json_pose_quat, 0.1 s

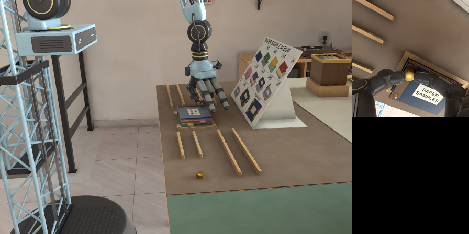R 617 -51 43, 0 0 -100, 48 -88 0, 15, tips 0 -22 156, 30 126 155, 0 16 159, -30 126 155. Camera 526 -1330 448, -1 94 -34, 100 -1 -3
{"arm": {"position": [0.617, -0.051, 0.043], "rotation": [0.002, -0.968, -0.250, 0.000], "gripper": 0.015, "thumb": [0.000, -0.022, 0.156], "index": [0.030, 0.126, 0.155], "middle": [0.000, 0.016, 0.159], "ring": [-0.030, 0.126, 0.155]}}

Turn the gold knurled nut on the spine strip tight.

{"arm": {"position": [0.616, -0.051, 0.042], "rotation": [-0.002, -1.000, 0.009, 0.002], "gripper": 0.000, "thumb": [0.000, -0.009, 0.149], "index": [0.030, 0.126, 0.156], "middle": [0.000, -0.005, 0.146], "ring": [-0.030, 0.126, 0.156]}}
